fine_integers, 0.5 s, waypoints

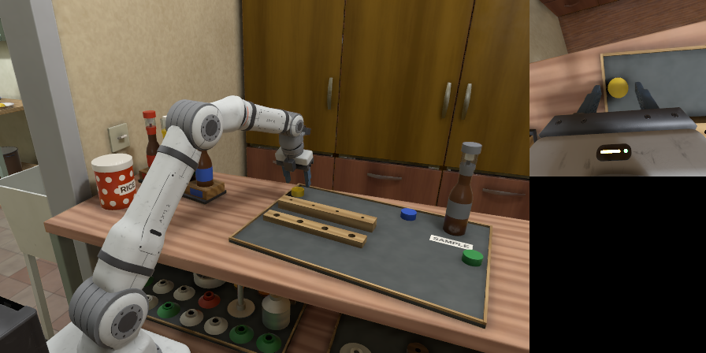R 738 -155 1185, 34 -4 -94, -12 -99 0, 62. Base. Camera -334 -500 1662, 85 37 -38, 39 -92 -1
73820,-15541,118548,30724,-1897,5352,6191,0,0,0

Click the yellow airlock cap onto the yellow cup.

73746,-15439,115636,30724,-1896,5348,6191,-9,0,-1
